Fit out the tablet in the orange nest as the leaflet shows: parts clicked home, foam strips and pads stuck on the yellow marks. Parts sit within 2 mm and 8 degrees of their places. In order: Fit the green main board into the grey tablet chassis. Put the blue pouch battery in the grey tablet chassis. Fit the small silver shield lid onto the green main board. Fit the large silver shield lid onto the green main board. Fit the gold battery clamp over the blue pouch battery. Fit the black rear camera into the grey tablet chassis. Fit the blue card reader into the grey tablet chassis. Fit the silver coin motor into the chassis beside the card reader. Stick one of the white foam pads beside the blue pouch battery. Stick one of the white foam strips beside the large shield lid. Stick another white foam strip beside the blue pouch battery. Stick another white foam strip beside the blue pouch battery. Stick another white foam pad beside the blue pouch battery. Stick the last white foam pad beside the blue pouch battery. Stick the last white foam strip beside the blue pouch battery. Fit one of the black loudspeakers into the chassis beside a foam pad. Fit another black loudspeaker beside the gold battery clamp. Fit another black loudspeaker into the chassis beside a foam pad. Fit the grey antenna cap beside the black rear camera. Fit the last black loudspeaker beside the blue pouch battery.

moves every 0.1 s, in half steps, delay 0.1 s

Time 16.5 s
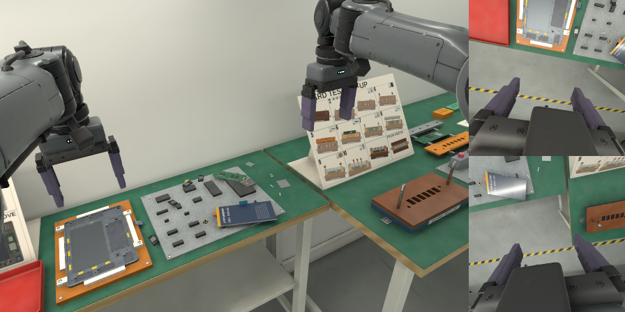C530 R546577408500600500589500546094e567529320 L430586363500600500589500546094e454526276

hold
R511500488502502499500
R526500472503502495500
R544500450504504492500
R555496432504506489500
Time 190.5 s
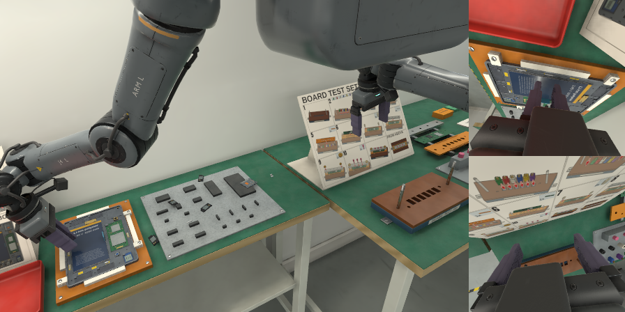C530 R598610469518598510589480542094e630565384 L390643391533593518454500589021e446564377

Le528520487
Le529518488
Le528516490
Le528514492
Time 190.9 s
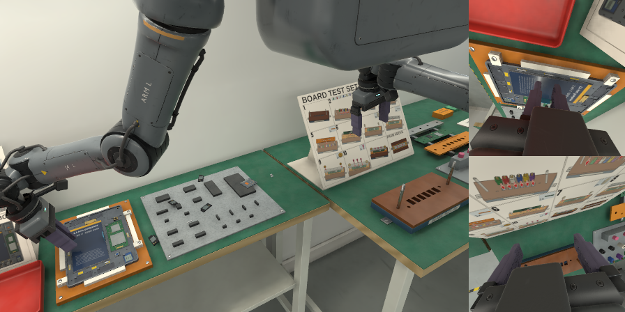C530 R598610469518598510589480542094e630566384 L390643391534593517454500589021e451567374

Le525512495
Le520510496
hold
Le516506500
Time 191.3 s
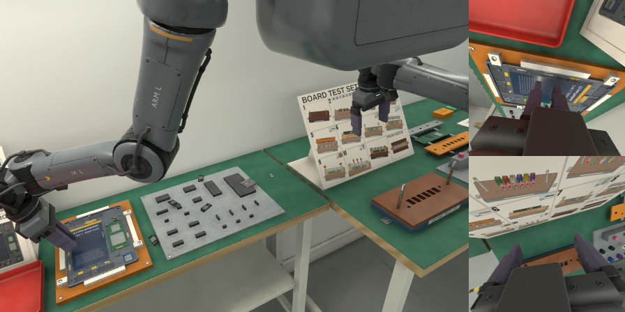C530 R598610469518598510589480542094e630566384 L390643391534593517454500589021e456570373

hold
Le513504500
hold
hold
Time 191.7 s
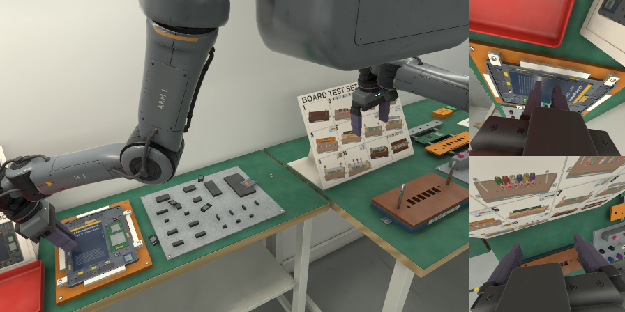C530 R598610469518598510589480542094e630566384 L390643391534593517454500589021e459571373

hold
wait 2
L523492515498508501497e522506510
L549486530498518504500e548512517
L582486548496528508500
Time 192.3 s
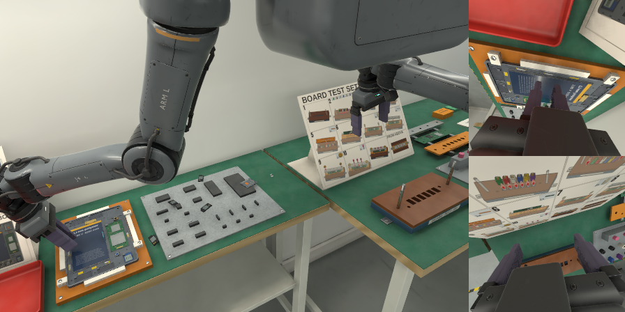C530 R598610469518598510589480542094e630566384 L391642392534593517455500589021e460571373

L602492558496534508500
L603496563499534508500
L600498562499534508500
L600500562499534508500
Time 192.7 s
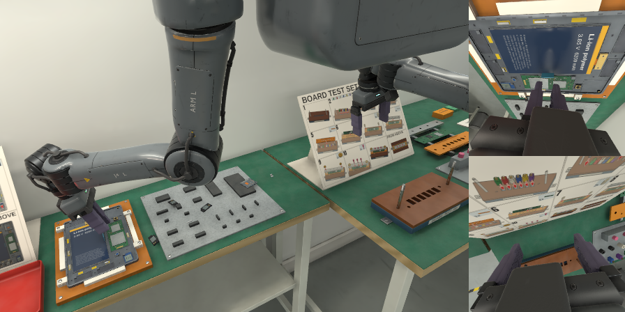C530 R598610469518598510589479542094e630566384 L410640403530595507477500597018e479575376

L601502564499534508500
L600502562501534507500
L598502564501534507500
L597500565501534507500
